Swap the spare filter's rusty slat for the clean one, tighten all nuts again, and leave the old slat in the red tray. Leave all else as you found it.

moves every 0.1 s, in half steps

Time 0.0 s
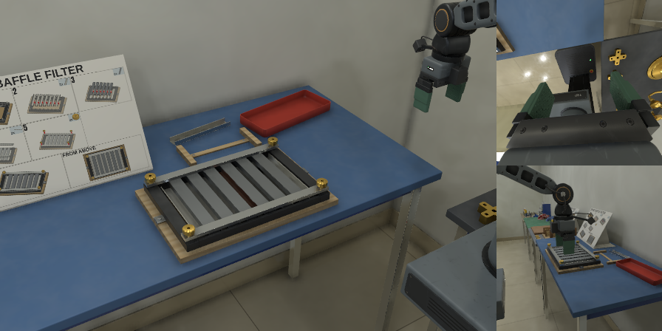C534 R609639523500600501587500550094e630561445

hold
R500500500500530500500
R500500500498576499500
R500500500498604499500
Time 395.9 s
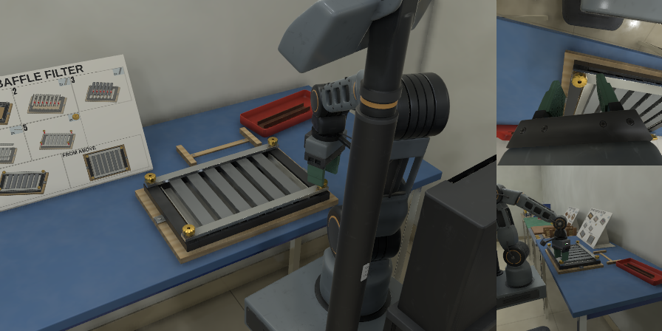C534 R544673501500600500439500421058e559591424

R500416500500470500536
R499424502500442500500
R499442502498424499500
R499460502498416501500
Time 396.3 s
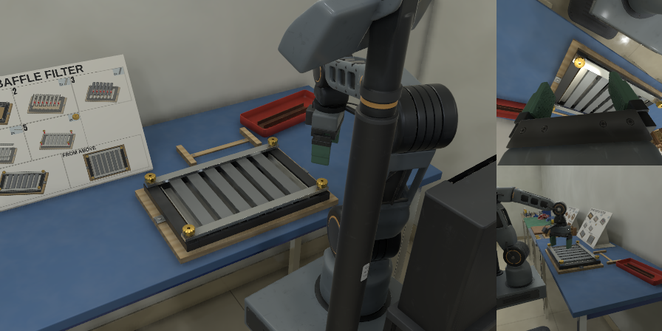C534 R544657501500600500472500404094e560593419

R500472500499424502500
R500478500500440500500
R500484500500460500500
R499490502500474500500
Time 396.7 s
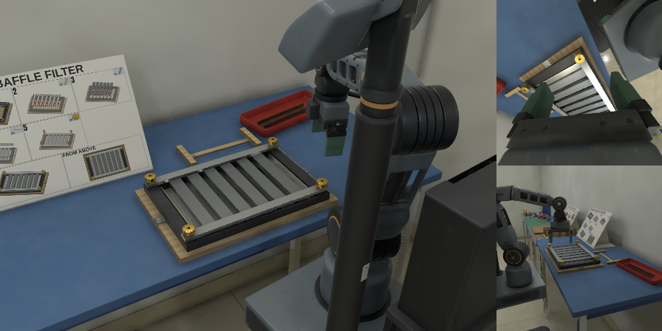C534 R543652501500600500519500402094e560593418

R500496500500488500500
hold
R500500500
R500500500500500500500
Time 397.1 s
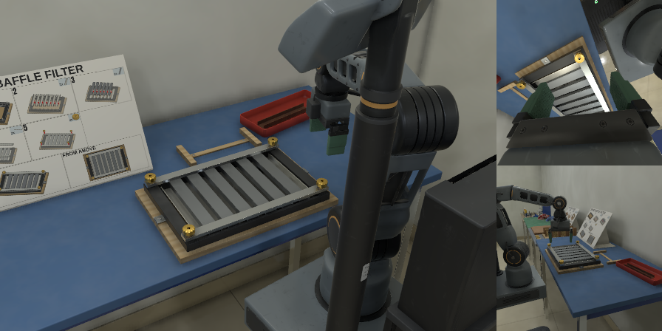C534 R543651501500600500524500403094e560593418

hold
hold
hold
hold
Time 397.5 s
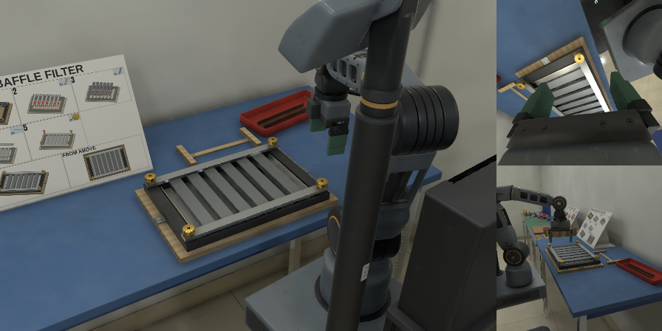C534 R543651501500600500524500403094e560593418

hold
hold
hold
hold
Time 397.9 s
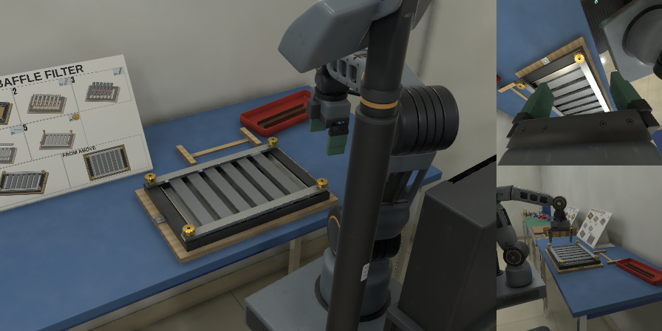C534 R543651501500600500524500403094e560593418

done
